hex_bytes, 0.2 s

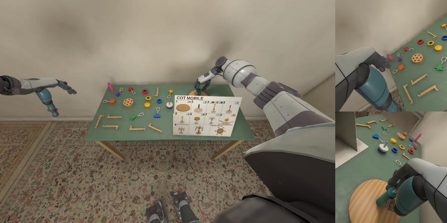R 290 677 724, 1 100 -1, -100 1 -4, 17, tips 20 41 153, 34 82 154, 9 76 153. L -511 418 363, 0 100 0, -5 0 -100, 119, tips 22 14 152, 30 -130 154, 6 -130 154. Base. Head -20 54. Camera 776, 0 81 59, 100 0 0

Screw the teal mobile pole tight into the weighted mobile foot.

8107F57F97F0801C3FFB38037FE801800800800800800800800800800800800800000800800800800800800800800800800800800800800
